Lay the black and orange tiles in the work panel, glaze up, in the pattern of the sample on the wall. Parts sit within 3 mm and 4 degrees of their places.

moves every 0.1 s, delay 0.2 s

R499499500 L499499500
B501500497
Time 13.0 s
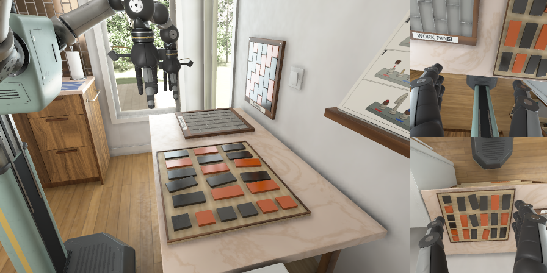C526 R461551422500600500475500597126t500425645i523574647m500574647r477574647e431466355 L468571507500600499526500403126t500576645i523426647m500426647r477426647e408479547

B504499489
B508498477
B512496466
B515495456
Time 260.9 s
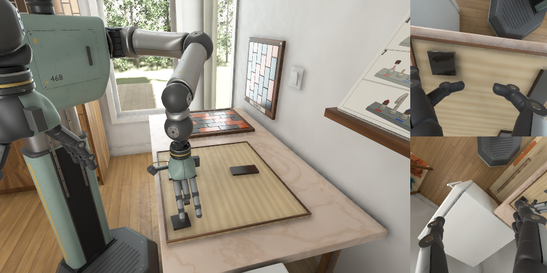C526 R434561332500600500552500585126t500425645i523574647m500574647r477574647e362470324 L486625391501600501472499596047t500533629i523398629m500469631r477397629e492523453

L499503478
L500501489
L500500497500500500500
hold
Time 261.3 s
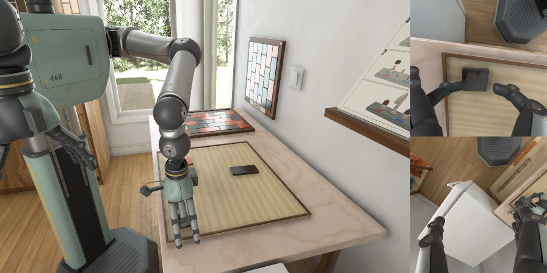C526 R434561332500600500552500585126t500425645i523574647m500574647r477574647e362470324 L485628377500600501471499596047t500533629i523398629m500469631r477397629e485525443

hold
hold
hold
hold
L500498503
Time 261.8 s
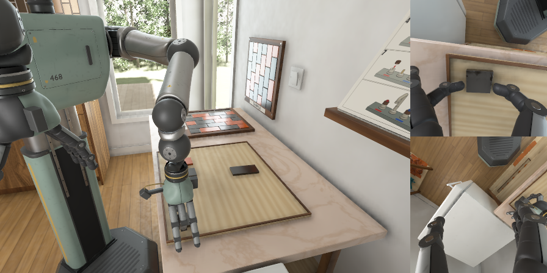C526 R434561332500600500552500585126t500425645i523574647m500574647r477574647e362470324 L485628377500600501472499596047t500533629i523398629m500469631r477397629e485526443

L501499504
hold
hold
hold
L500502502499500500500t500502503m500497504
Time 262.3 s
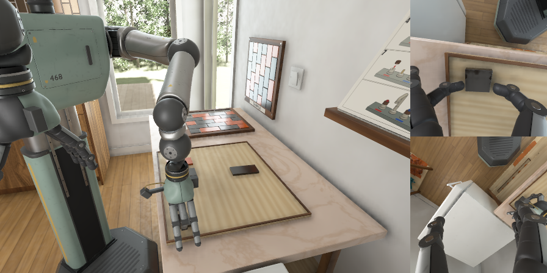C526 R434561333500600500552500585126t500425645i523574647m500574647r477574647e362470324 L486628377500600501472499596047t500533629i523398629m500469631r477397629e485526443

L500505502499499500500
L501506503
L501505502
L500503502
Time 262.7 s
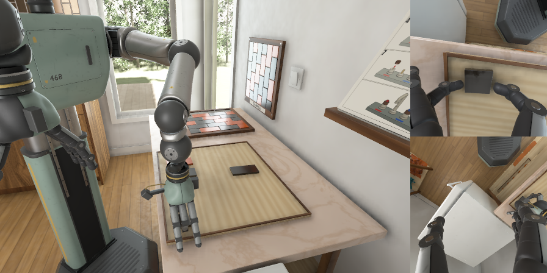C526 R434561333500600500552500585126t500425645i523574647m500574647r477574647e362470324 L486630378500600500471500596052t500535631i523398629m500466634r477397629e486527444

L499502502499500500500
hold
hold
Lm500500499
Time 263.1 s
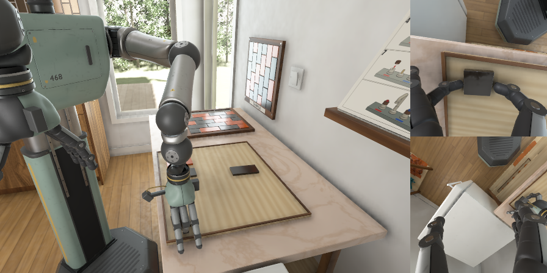C526 R434561332500600500552500585126t500425645i523574647m500574647r477574647e362470324 L486631378500600500471500596052t500535631i523398629m500466634r477397629e486528444

hold
Lt500501501
L500499501t500498497m500502497
L500498501t500494497m500505497
Lt500491497m500508497
Lt500492499m500505499
Lt500503502m500500499
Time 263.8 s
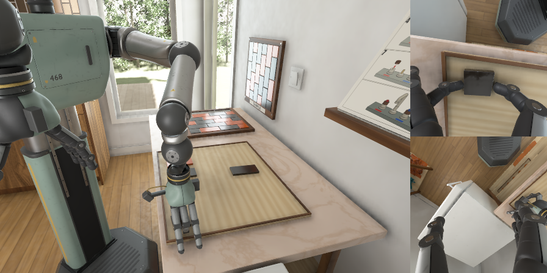C526 R434561332500600500552500585126t500425645i523574647m500574647r477574647e362470324 L486631378500600500471500596046t500533630i523398629m500468631r477397629e486528444

Lt500502501i500502502m500504498r500503503
Li500504504r500505504
Lt500495497i500505505m500508498r500505504
Li500505504m500507499
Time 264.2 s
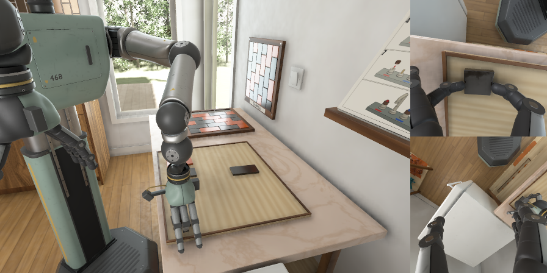C526 R434561333500600500552500585126t500425645i523574647m500574647r477574647e362470324 L486631378500600500471500596044t500532630i523398630m500470630r477398630e486527444

L499499502i500502501r500504503
Li500501501r500504503
Li500503502m500508498r500505503
L499498501t500495498i500505504m500509498r500504503
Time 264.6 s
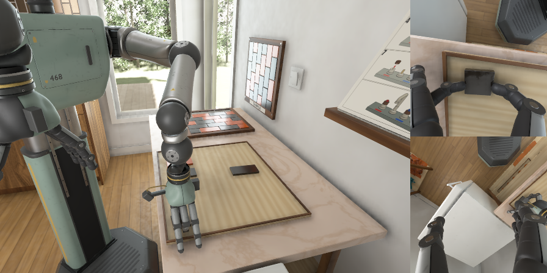C526 R434561333500600500552500585126t500425645i523574647m500574647r477574647e362470324 L486631378500600500471500596043t500531629i523404634m500471630r477403634e486527444

L499493502t500494498i500503502m500510497r500504503
L500485502i500504502m500511497r500504503
L501476504
L501472510t500492497i500505503m500513496r500504503
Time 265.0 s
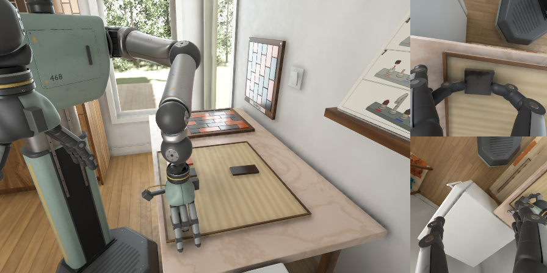C526 R434561332500600500552500585126t500425645i523574647m500574647r477574647e362470324 L486629378500600500471500596042t500531629i523407637m500471631r477408637e487526445

L502476523i500505503m500514495r500504503e514479519
L504483536e517475528
L505491547t500490496i500505503m500515494r500502501e519482536
L505496553i500505503m500516493
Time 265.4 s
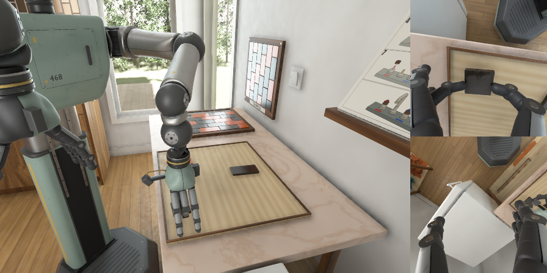C526 R434561332500600500552500585126t500425645i523574647m500574647r477574647e362471325 L487619384501600499471501596042t500531629i523412640m500471631r477412641e493517454

L505499557t500489496i500505503m500517493r500501500
L505500557500501500500i500505503m500518493r500503501
L505499554i500504502r500504502e512496548
L505499555i500504502r500505503e508494547
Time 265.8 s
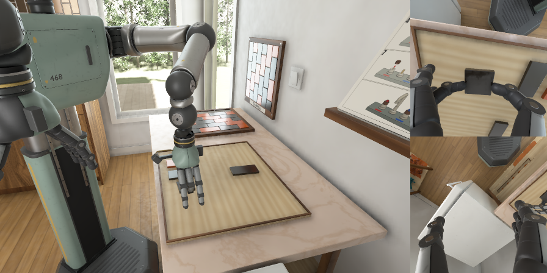C526 R434561333500600500552500585126t500425645i523574647m500574647r477574647e362470324 L489618407500600499471501596042t500531629i523417643m500471631r477415642e501514475

L504499556r500505503
L503499555
L502500555500501500500
L502500554
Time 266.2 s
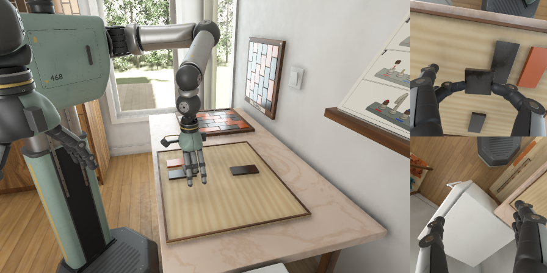C526 R434561333500600500552500585126t500425645i523574647m500574647r477574647e362470324 L491618430500600499471501596042t500531630i523421645m500471631r477420644e504513498

L502499556
L501499555
L500499556
L499499554
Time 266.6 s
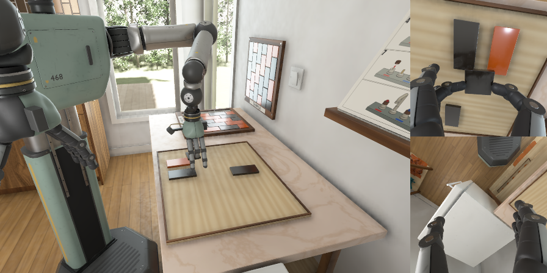C526 R435561333500600500552500585126t500425645i523574647m500574647r477574647e362470324 L492618454500600498472502596042t500531630i523422645m500471631r477421645e500514523

L498500554500501500500
L498499555
L497499554
L496499555
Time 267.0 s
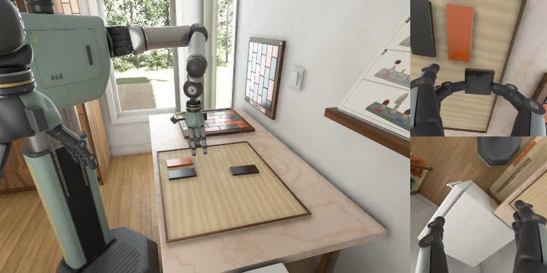C526 R435561333500600500552500585126t500425645i523574647m500574647r477574647e362470324 L491618478500600498473502596042t500531630i523422645m500471631r477421645e487517548

L495499555
L494499554
L493500554500501500500
L493500554e446503530
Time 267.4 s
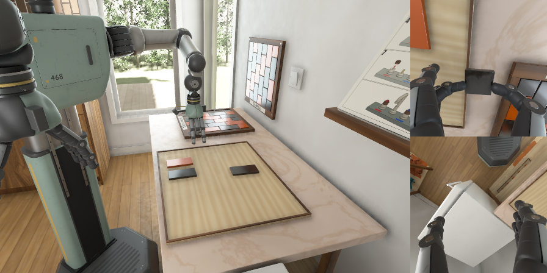C526 R435561333500600500552500585126t500425645i523574647m500574647r477574647e363470324 L490618501500600497473502596042t500531630i523422645m500471631r477421645e466522569

L491500554e450492523
Re502501500 L491499553e455483517
L491499552e458479512
L491499552
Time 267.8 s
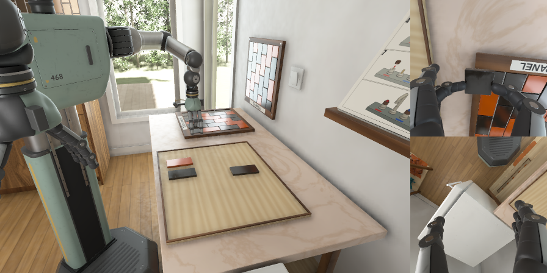C526 R435561333500600500552500585126t500425645i523574647m500574647r477574647e363470324 L487618525500600497474503597042t500531630i523422645m500471631r477421645e442520580

L491499553500501499500
L490500554
L488501553
L489501548e476495500
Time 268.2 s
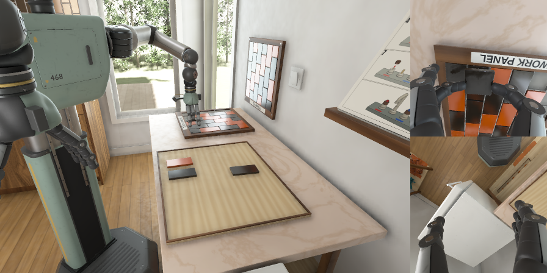C526 R435561333500600500552500585126t500425645i523574647m500574647r477574647e363470324 L483618548501600497475503597042t500531630i523422645m500471631r477421645e425514584

L493500529e486498500
Le496502500
hold
hold
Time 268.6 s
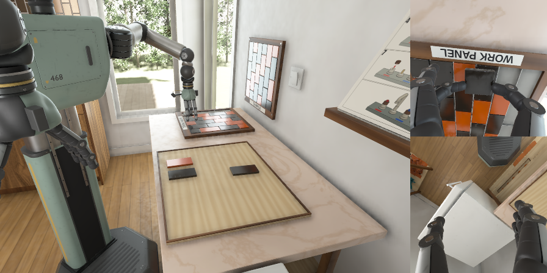C526 R434561333500600500552500585126t500425645i523574647m500574647r477574647e363471324 L480618564501600497475503597042t500531630i523422645m500471631r477421645e417513584

hold
hold
L498499499
L498499498
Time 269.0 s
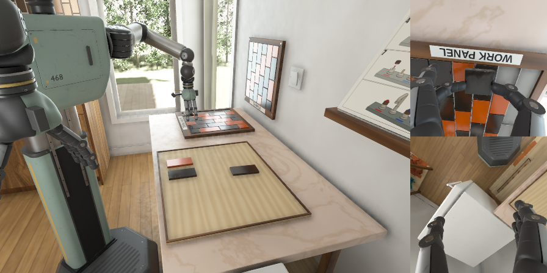C526 R435561333500600500552500585126t500425645i523574647m500574647r477574647e363471324 L480618564501600497475503597042t500531630i523422645m500471631r477421645e417513584

hold
hold
hold
L496503521500501500500
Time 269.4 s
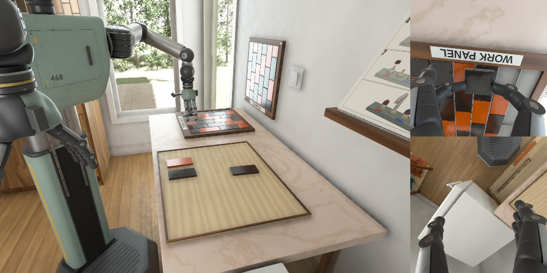C526 R435561333500600500552500585126t500425645i523574647m500574647r477574647e363471324 L480618563501600497475503597042t500531630i523422645m500471631r477421645e417513584

L493506540
L492506540500501500500
L493505530
L495504518
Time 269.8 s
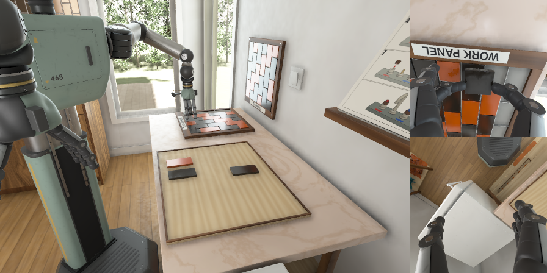C526 R435561333500600500552500585126t500425645i523574647m500574647r477574647e363471324 L478620576501600497476503597042t500531630i523422645m500471631r477421645e415512584

L498502508
hold
hold
hold
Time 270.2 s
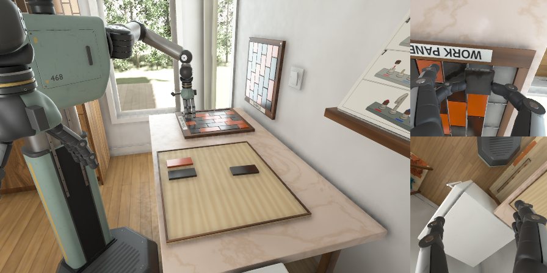C526 R435561333500600500552500585126t500425645i523574647m500574647r477574647e363471324 L477622581500600497477503597042t500531630i523422645m500471631r477421645e415511584

hold
Li500490495m500518492r500492496
L499499500r500491495
Li500491495r500491495
Li500491494r500491494
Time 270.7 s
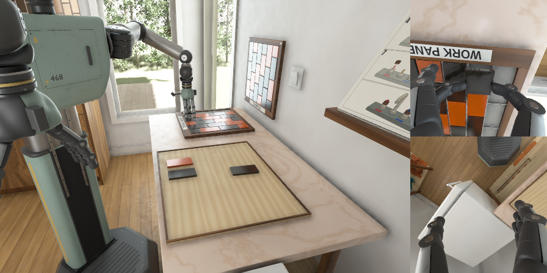C526 R435561333500600500552500585126t500425645i523574647m500574647r477574647e363471324 L477622581500600497476503597042t500531630i523415642m500471631r477416643e415511584

Li500491494r500491494
Li500491494r500491494
Li500492494r500492494
Lr500494495
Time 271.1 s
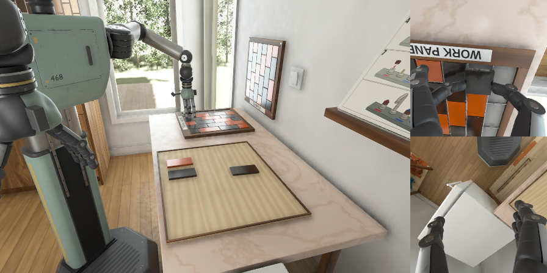C526 R435561333500600500552500585126t500425645i523574647m500574647r477574647e363471324 L477622581500600497477503597042t500531630i523405635m500471631r477406636e415511584

hold
hold
L499505500
L499511500e502509501
L500513500e504507501
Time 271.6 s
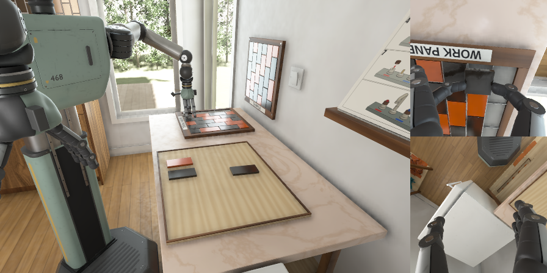C526 R435561333500600500552500585126t500425645i523574647m500574647r477574647e363471324 L477623581500600497476503597042t500531630i523402633m500471631r477403634e415512584

L500511500e503504501
L499508500
L499505499500501499500
L498503499
